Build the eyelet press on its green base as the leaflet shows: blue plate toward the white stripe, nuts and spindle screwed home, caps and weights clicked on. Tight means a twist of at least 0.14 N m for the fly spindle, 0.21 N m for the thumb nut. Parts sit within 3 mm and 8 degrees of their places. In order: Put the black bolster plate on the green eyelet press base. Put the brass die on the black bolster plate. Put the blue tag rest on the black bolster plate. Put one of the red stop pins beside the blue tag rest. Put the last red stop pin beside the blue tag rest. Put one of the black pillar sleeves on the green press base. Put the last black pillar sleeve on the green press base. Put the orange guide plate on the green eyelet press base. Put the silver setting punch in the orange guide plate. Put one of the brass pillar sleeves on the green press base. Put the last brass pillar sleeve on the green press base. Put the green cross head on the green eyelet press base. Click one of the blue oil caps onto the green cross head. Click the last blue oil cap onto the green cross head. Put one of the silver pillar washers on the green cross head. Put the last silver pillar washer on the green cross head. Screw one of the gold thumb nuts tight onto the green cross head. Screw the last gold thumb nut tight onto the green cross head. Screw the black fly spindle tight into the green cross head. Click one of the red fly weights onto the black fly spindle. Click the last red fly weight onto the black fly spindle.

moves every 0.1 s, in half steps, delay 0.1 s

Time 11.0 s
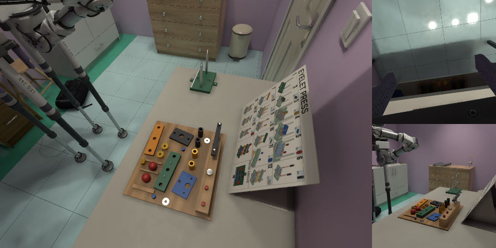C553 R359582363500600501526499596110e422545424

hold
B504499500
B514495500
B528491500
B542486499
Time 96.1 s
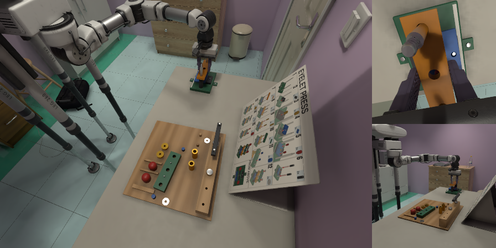C553 R517637435500600499405500532040e438579481

R500506500
hold
hold
R500500500500500500510
R500500500500500500508
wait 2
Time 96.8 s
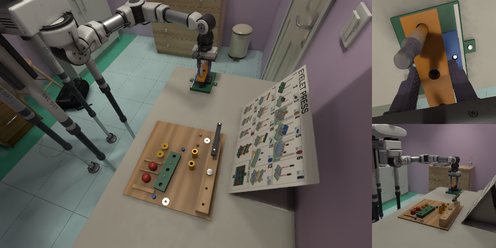C553 R517639435500600499405500532040e438581481

hold
hold
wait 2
R500486500
R499466499
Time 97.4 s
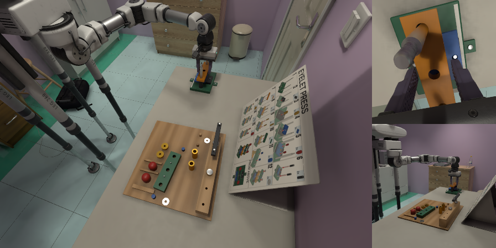C553 R517639435500600499405500532048e438581481

R498432490
R498408476
R498394458
R499400442
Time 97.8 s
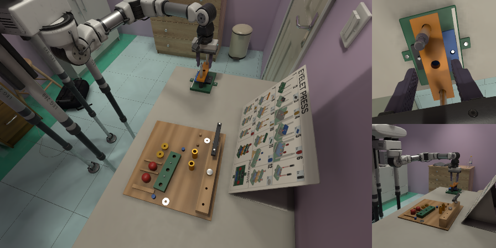C553 R517627433500600499405500532048e439575480

R499430422
R498462405500498500486
R496492390e546494453
R496506378e555504444
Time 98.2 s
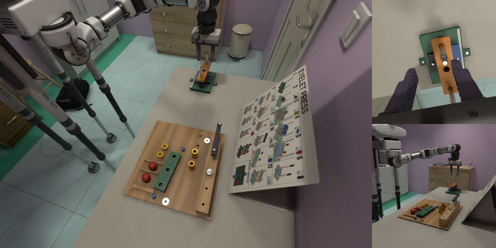C553 R516612418500600499405500532048e445566473

R495516373
R497516371499498501500
R497516374
R497514374
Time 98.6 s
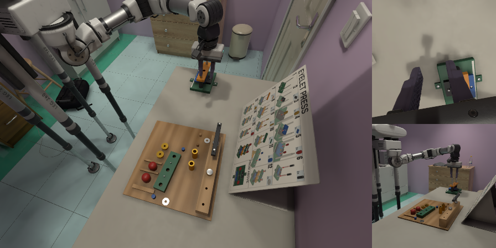C553 R515614392500600500405500531034e456567460

R495516373
R497516371
R497516371500498500500
R497516374
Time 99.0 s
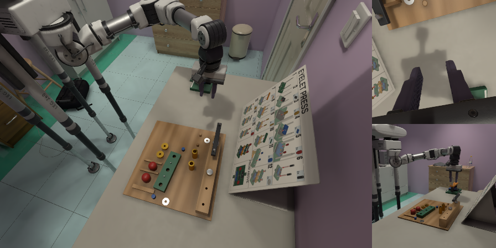C553 R515617366499600500405499530034e466567443

R495516373
R495514373
R495516373
R497516374500498500500
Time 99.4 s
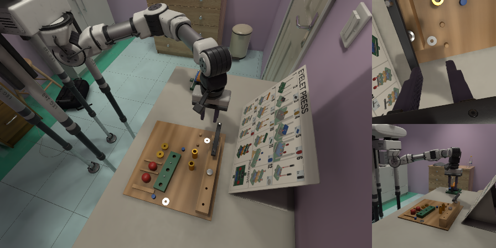C553 R514620340499600500404499530034e473568420

R495522376
R497530380
R496546395
R498558417500498497500
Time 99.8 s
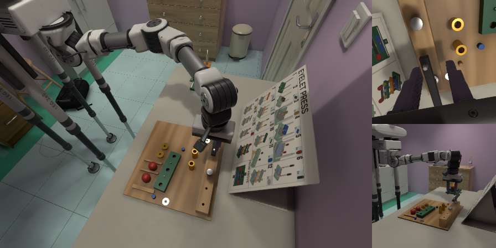C553 R513625314498600500404498529034e473571395

R499554448
R501540476
R501522496
hold
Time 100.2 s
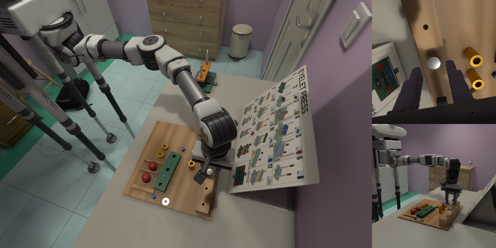C553 R512635302499600501404499528034e470576382

hold
hold
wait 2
R500508500
R500516500
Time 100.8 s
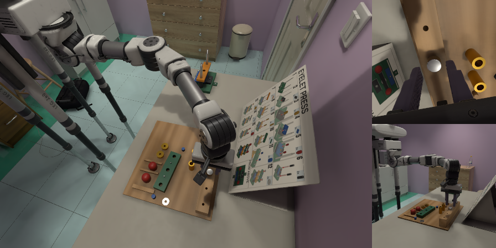C553 R512636302500600500404499528034e470577382

R500526500
R500528500
R500524500
R500514500
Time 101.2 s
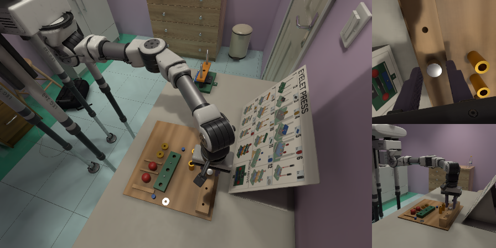C553 R512640302500600500404499528034e471579382

R500506500
hold
R500500500500500500466
hold
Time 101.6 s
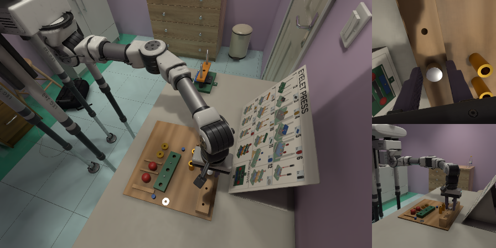C553 R512642302500600500404499528034e471580382

hold
hold
hold
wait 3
R500482500
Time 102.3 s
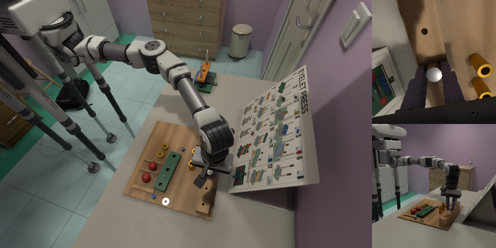C553 R512642302500600500404499528021e471580382

R500460500
R500422503
R502396510
R510384534
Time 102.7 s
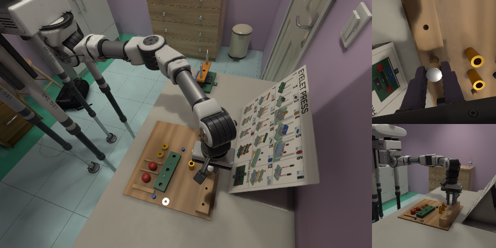C553 R512631302500600500404500528021e470576383

R516394562
R525420594500502500500
R527450615
R527474629
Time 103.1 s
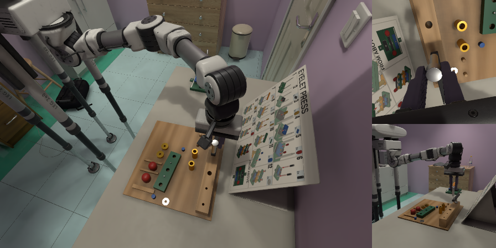C553 R516612317500600500404500529021e471565392

R525484632
R522490632
R519490632501502501500
R516490630
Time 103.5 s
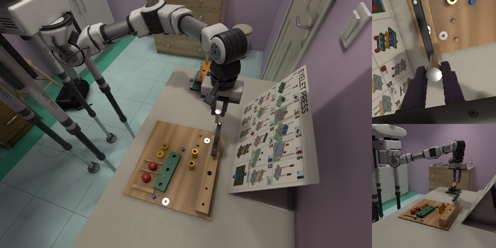C553 R521609344500600500404500529021e472563416

R512490626e478504597
R507490627
R503490631
R501488634500502500500
